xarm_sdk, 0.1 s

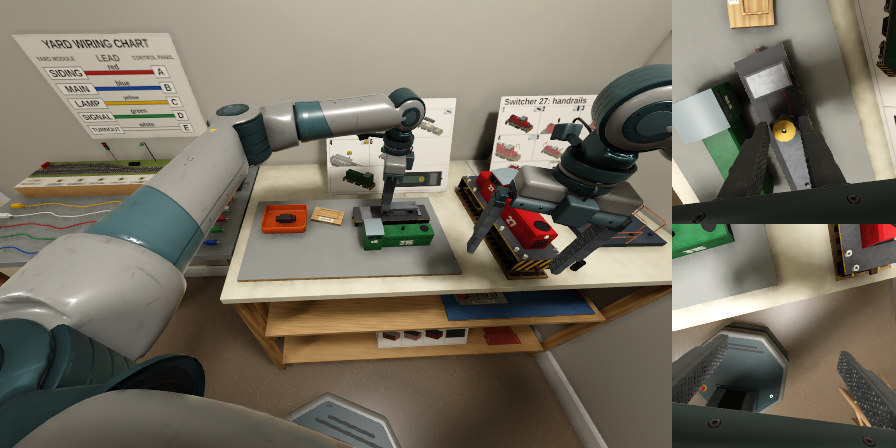R 486 -193 192, 0 0 -100, 0 -100 0, 128. L 676 65 87, 0 0 -100, 99 16 0, 35. Camera 132 26 554, 64 23 -73, 33 -94 0
right.set_servo_cartesian([485.8, -192.9, 192.4, -180.0, 0.2, 0.0])
right.set_gripper_position(850)
left.set_servo_cartesian([676.0, 64.8, 87.4, -179.9, -0.1, 99.2])
left.set_gripper_position(230)

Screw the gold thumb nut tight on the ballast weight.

right.set_servo_cartesian([486.0, -192.8, 192.5, -180.0, 0.1, 0.0])
left.set_servo_cartesian([676.8, 65.1, 87.4, -179.9, -0.1, 99.2])
left.set_gripper_position(0)
